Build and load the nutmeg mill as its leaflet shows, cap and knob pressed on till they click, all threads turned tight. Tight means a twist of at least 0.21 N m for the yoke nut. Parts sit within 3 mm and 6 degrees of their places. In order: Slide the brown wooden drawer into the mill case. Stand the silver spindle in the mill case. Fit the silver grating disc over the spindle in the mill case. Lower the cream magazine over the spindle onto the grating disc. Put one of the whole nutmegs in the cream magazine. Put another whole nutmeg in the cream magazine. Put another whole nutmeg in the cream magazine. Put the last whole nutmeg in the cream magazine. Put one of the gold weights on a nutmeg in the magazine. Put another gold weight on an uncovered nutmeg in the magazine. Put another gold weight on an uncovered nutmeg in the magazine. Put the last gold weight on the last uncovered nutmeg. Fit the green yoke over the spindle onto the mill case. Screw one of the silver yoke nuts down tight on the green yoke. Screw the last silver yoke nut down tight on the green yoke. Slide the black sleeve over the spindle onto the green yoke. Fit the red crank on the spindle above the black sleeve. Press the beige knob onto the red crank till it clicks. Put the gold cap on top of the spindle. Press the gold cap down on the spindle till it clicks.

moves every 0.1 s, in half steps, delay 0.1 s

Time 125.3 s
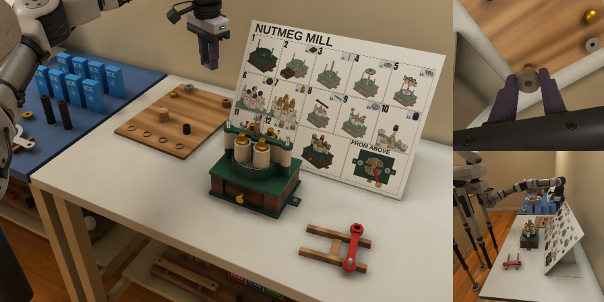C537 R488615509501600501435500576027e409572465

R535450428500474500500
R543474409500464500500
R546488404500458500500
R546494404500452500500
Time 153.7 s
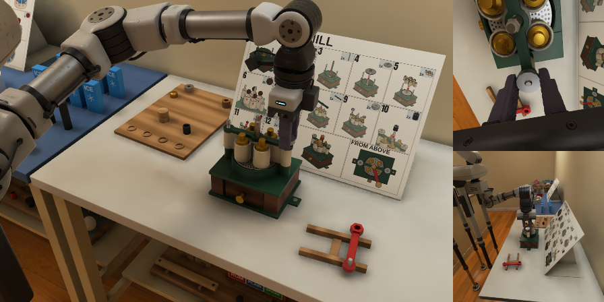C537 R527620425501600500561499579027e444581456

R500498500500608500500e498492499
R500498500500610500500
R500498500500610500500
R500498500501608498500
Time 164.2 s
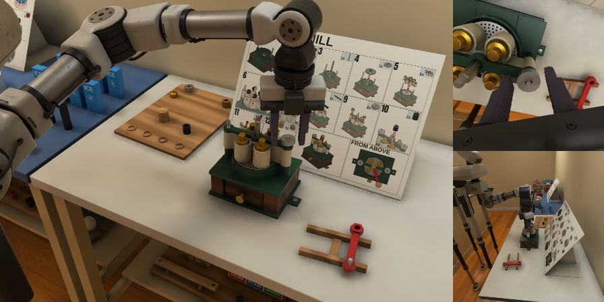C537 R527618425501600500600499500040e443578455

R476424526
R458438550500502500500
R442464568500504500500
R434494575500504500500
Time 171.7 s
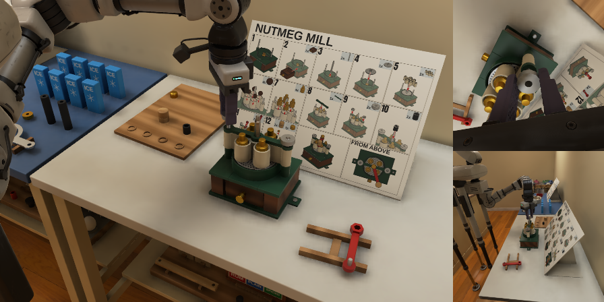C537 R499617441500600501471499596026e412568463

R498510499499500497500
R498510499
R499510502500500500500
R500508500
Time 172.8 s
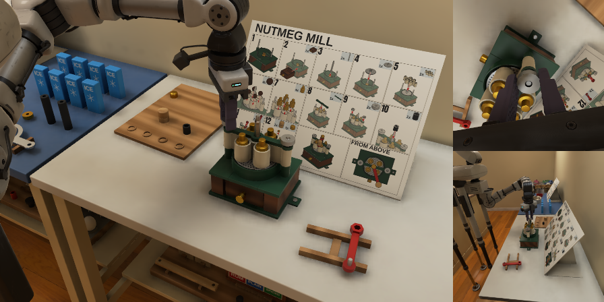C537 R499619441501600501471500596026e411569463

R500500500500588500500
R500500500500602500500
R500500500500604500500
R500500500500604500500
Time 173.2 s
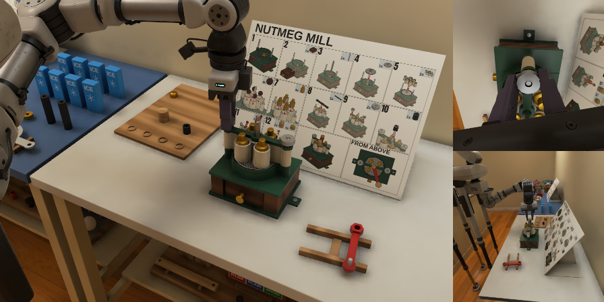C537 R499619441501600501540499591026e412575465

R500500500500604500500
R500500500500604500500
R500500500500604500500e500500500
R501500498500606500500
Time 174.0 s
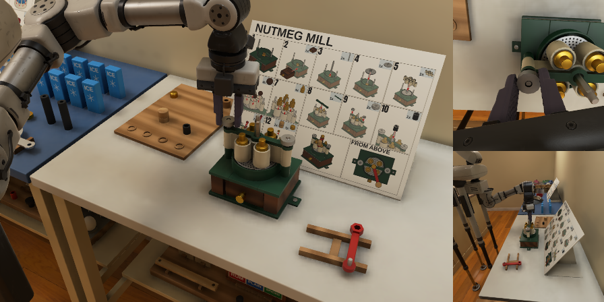C537 R499620441500600501592500460026e414579466

R499500497500604500500e498494499
R499500497500606500500
R499500497500606500500
R499500497500604500500
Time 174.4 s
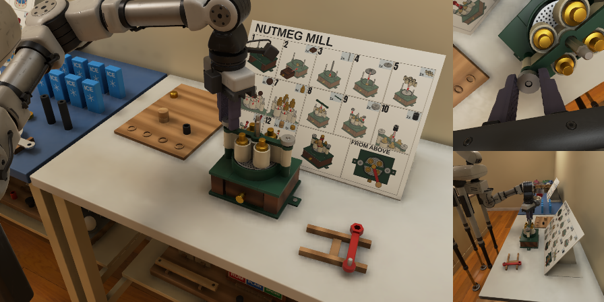C537 R500620441500600501536501407026e414580466

R498500499500596500500
R498500499500562500500
hold
hold
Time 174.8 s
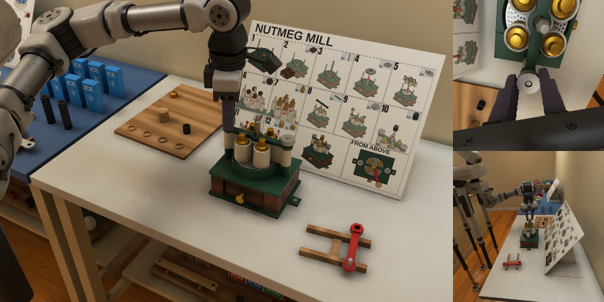C537 R500620441500600501490501400026e415584467

R498500499500500500500
R498500499500500500510
R498500499500498500509
R498500499500494500500
R498500499500488500500
R500500500500476500500
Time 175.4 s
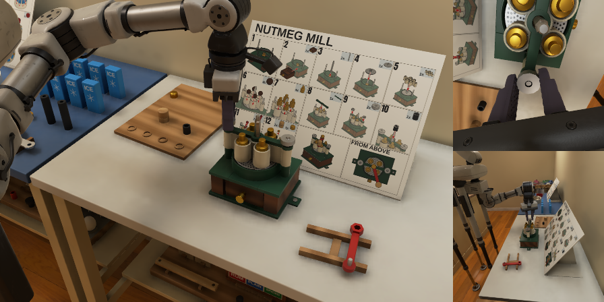C537 R499620441500600501492501400036e415583467

R500500500500444500500
R500500500500412500500
R500500500500396500500
R500500500498392499500e491466492
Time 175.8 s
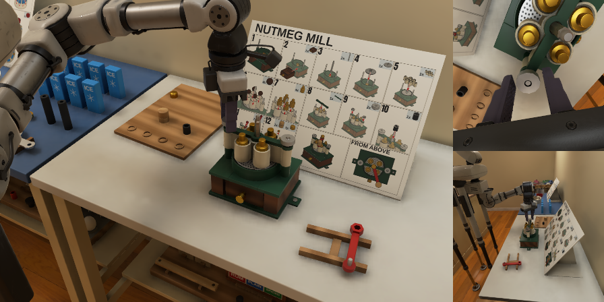C537 R499620441500600501540501408035e414580466

R500500500498392499500
R500498500500394500500
R499500502500394500500
R500500500500392500500
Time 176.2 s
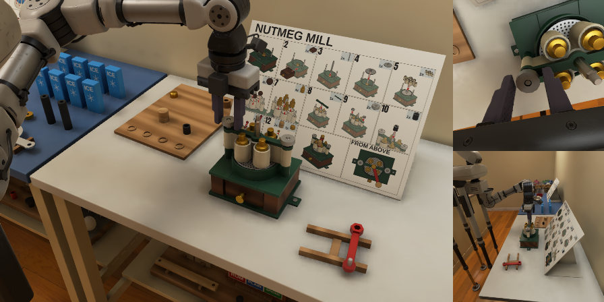C537 R499620441501600501594500465035e412572464

R500500500500392500500
R500500500500394500500e498496499
R500500500500394500500
R500500500500392500500e501508503
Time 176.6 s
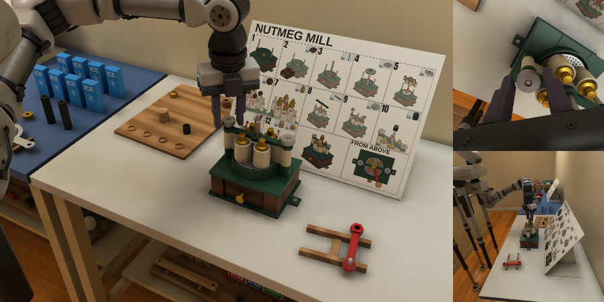C537 R499620441500600501590499544035e412569463

R500500500500392500500
R500500500500392500500e498496499
R500500500501392498500e499504502
R500500500501394498500
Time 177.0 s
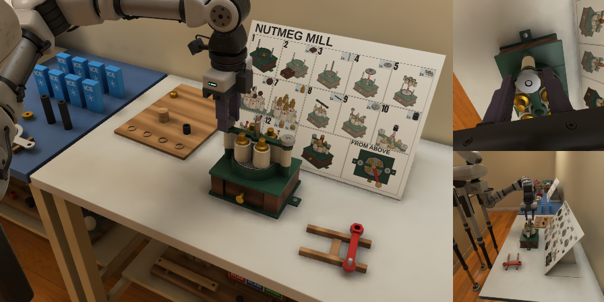C537 R499619441500600501530499595035e412569463

R500500500500394500500e502504501
R500498500500392500500e502504501
R500502500500392500500e502504501
R500500500500392500500e502502501
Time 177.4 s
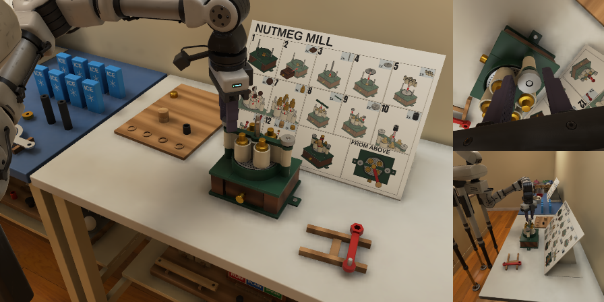C537 R499620441501600501452499588035e412569463

R500500500500394500500e500498500
R500500500500394500500e502502501
R500500500500392500500
R500500500500392500500e502504501
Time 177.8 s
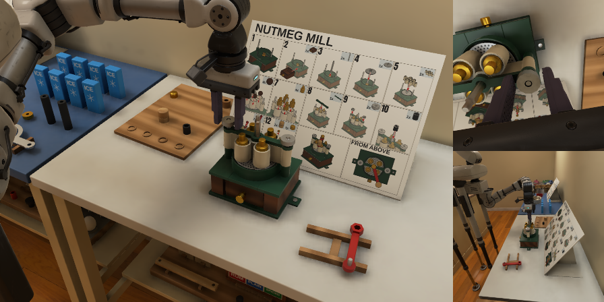C537 R499620441500600501404500526035e411568463

R500500500500392500500e501508503
R500500500500394500500
R500500500500394500500e499486495
R500500500500400500500e500500500
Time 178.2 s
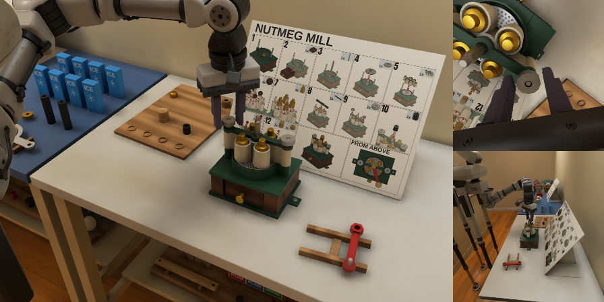C537 R499620441500600501414501449035e411567463

R500500500500436500500
hold
hold
hold
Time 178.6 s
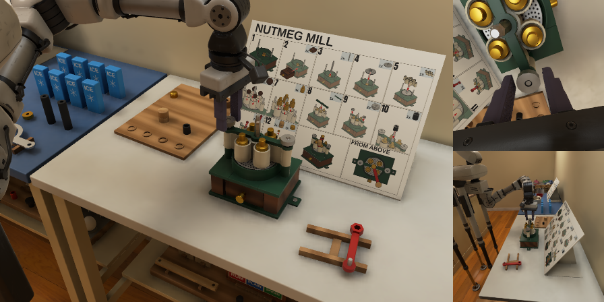C537 R499619441500600501440501420035e411567463

R500500500500500500465
hold
R500500500
hold
hold
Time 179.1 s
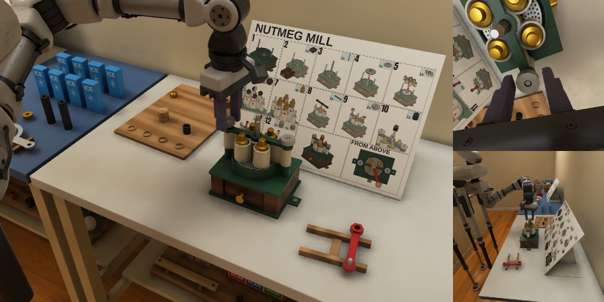C537 R499620441501600501440501420027e411567463

hold
R500500500500508500500
R500500500500546500500
R500500500500586500500
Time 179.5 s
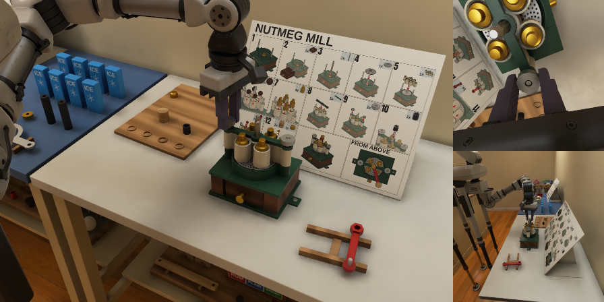C537 R499620441500600501429501430026e411568463

R500500500500604500500e509538512
R500500500500608500500
R500500500500610500500
R500500500500610500500
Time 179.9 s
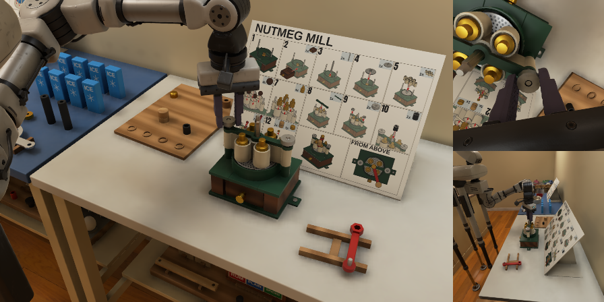C537 R499620441500600501400500502026e413576465

R500500500500608500500
R500500500500608500500e502506501
R500500500500608500500
R500500500500608500500
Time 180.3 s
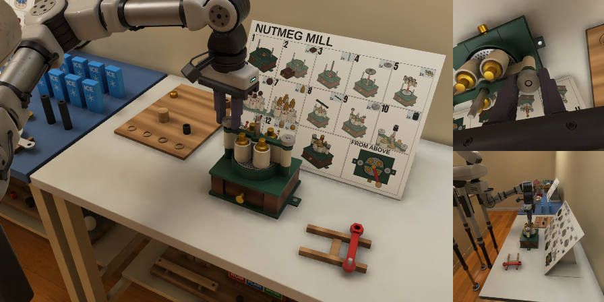C537 R499620441501600501433500574026e414579466

R500500500500610500500e498494499
R500500500500610500500
R500500500500608500500e500500500
R500500500500608500500e499488497
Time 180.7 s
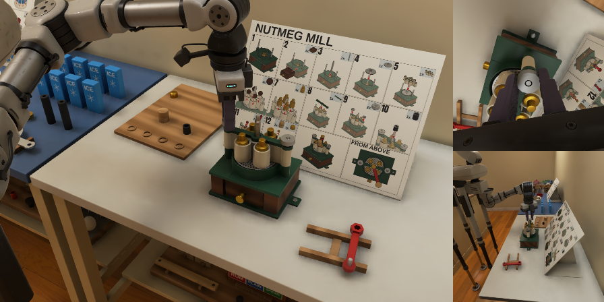C537 R499620441501600501508499600026e414579466

R501500498500610500500
R501500498500610500500e503510502
R500500500500610500500e497492498
R500500500500608500500
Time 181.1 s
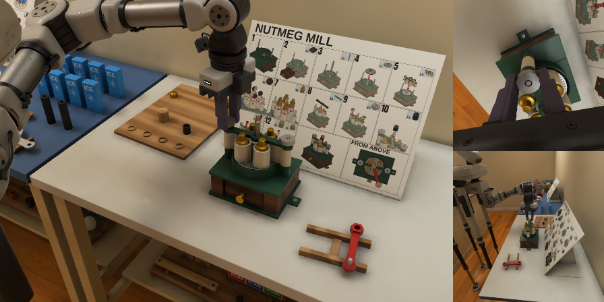C537 R499620441501600500579499562026e413578466

R501500498500608500500e503510502
R501500498500610500500e498496499
R501500498500610500500
R501500498500608500500e501510503
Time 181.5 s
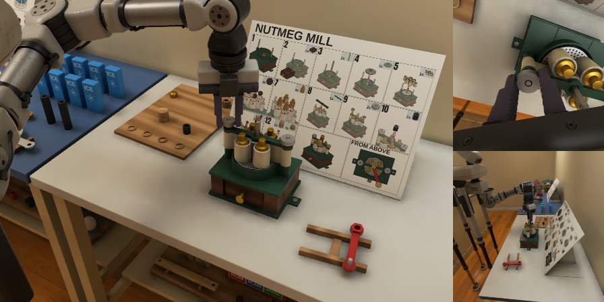C537 R499620441500600501599500485026e414579466

R501500498500608500500e498494499
R501500498500610500500
R501500498500610500500e497500501
R500502500500610500500e497490498
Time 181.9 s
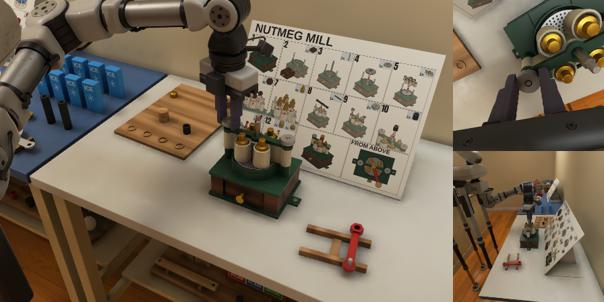C537 R499620441500600501557500418026e414579466

R500502500500608500500
R500500500500602500500
R501500498500564500500
R501500498500522500500
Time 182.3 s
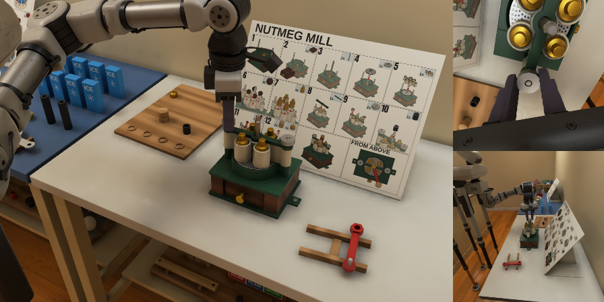C537 R499620441500600501492501400026e414581466

hold
hold
R500500500500498500510
R500500500500496500508
R500500500500490500500
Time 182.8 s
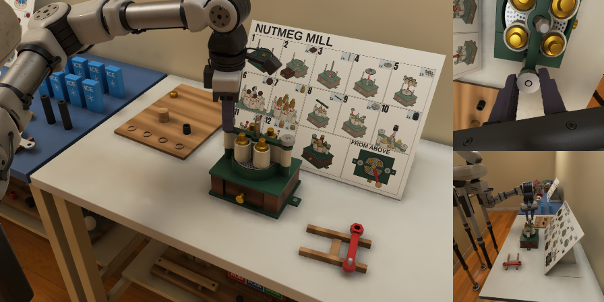C537 R499620441500600501492501400029e414581467

R500500500500478500500
R500500500500444500500
R500500500500410500500
R500500500500396500500
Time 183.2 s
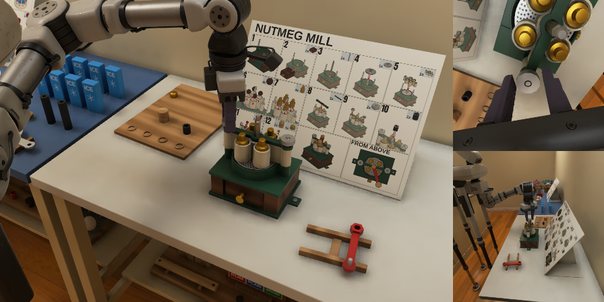C537 R499620441500600501532501405034e414578466

R500500500500394500500
R500500500500392500500
R499500502500392500500
R500500500500394500500
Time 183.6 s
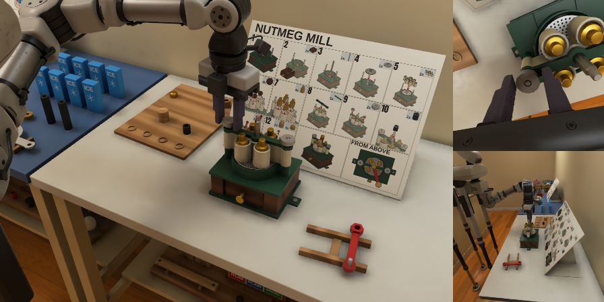C537 R499620441500600501590500457034e412572464

R500500500501394498500e494482494
R500500500501392498500e497494498
R500500500500392500500e497494498
R500500500498394499500e499504502
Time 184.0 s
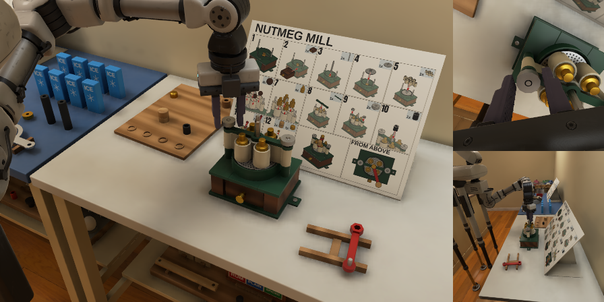C537 R499620441500600501593499536034e412569463

R500500500500394500500
R500502500500392500500e501506503
R500500500500392500500
R500500500500392500500e499504502
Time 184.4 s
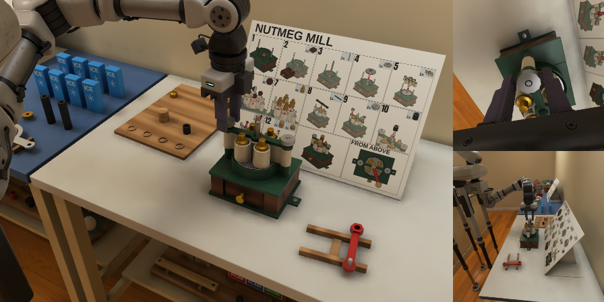C537 R499620441500600501539499592034e412569463

R500500500500392500500e501506503
R500500500500394500500e500500500
R500500500500394500500e502504501
R500500500500392500500
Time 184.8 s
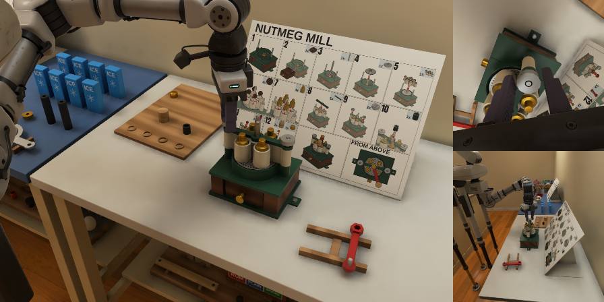C537 R499620441500600501461500592034e412570464

R500500500500392500500e501496498
R500500500502392501500e500500500
R500500500500394500500e500500500
R500500500500394500500e499504502
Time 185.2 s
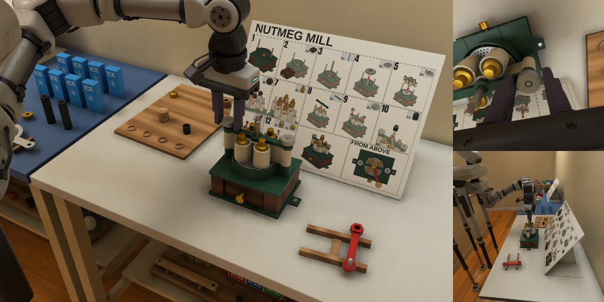C537 R499620441500600501406500535034e412569463

R500500500500392500500e501496498
R500500500500392500500e502504501
R500500500502392501500e500500500
R500500500500394500500
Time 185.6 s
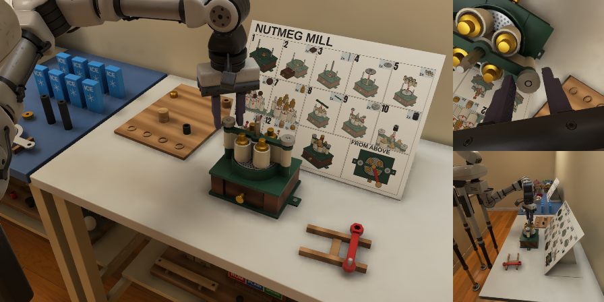C537 R499620441500600501410500456034e412569463

R500500500500400500500
R498500499500438500500
R500500500500478500500
hold
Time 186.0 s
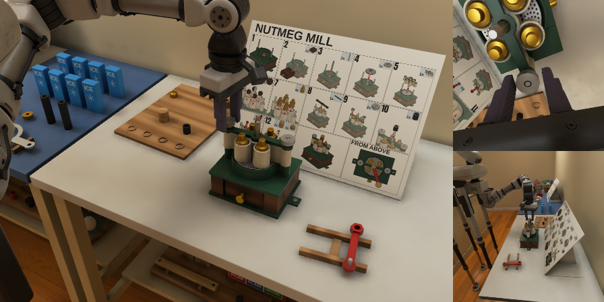C537 R499620441500600501440501420034e411564461

hold
R500500500500500500466
hold
hold
hold
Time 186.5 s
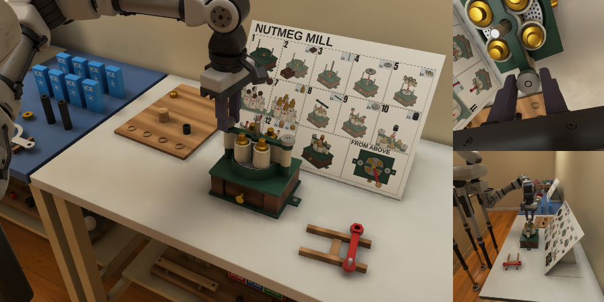C537 R499620441500600501440501420027e411564461

R500500500500508500500
R500500500500546500500
R500500500500586500500e506534513
R500500500500604500500
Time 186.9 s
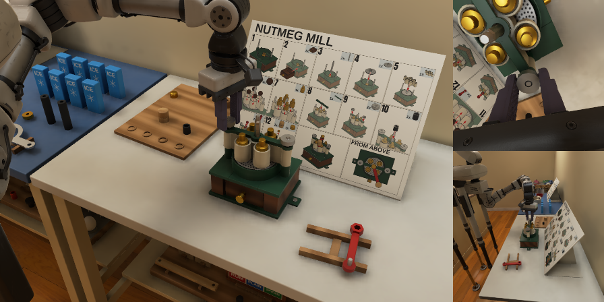C537 R499620441500600501417501444026e411568463

R500500500500608500500
R500500500500610500500
R500500500500610500500
R500500500500608500500e508534509
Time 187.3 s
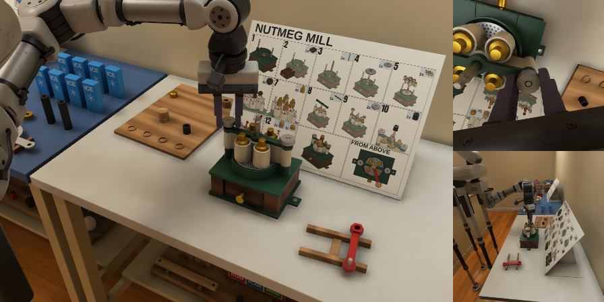C537 R499620441500600501402500522026e413575465

R500500500500608500500
R500500500500608500500e503510502
R500500500500608500500e498496499
R500500500500610500500
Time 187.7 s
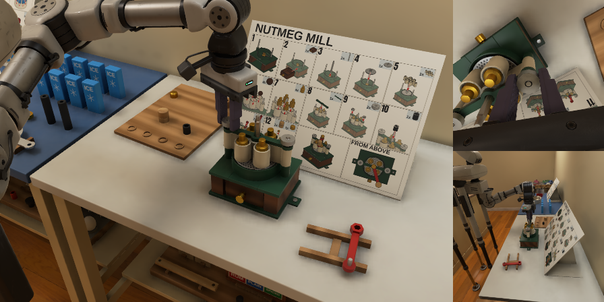C537 R499620441500600501448499586026e413578466

R500500500500610500500e500502500
R501500498500608500500e498494499
R501500498500608500500
R501500498500610500500e500500500
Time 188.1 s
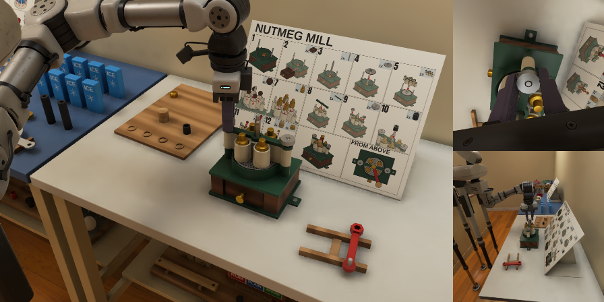C537 R499620441500600501527499596026e414579466

R500500500500610500500e498496499
R500500500500608500500
R501500498500608500500e500500500
R501500498500610500500e499490497
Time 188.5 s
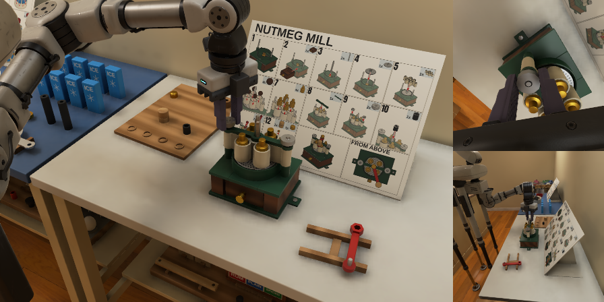C537 R499620441501600501589499546026e414579466

R501500498500610500500
R500500500500608500500e498496499
R501500498500608500500
R501500498500610500500e503510502
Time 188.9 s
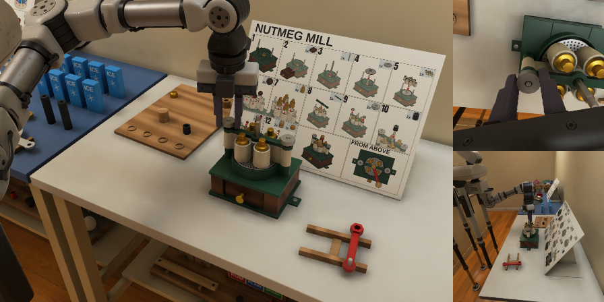C537 R499620441501600501594500467026e413579466

R501500498500610500500e498494499
R501500498500608500500
R500500500500608500500e503510502
R500500500500610500500
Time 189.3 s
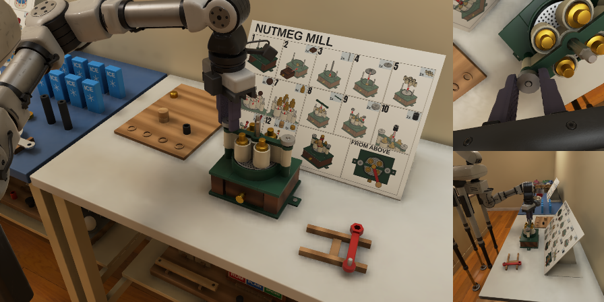C537 R499620441500600500540500408026e414580466

R501500498500602500500
R501500498500564500500
hold
hold
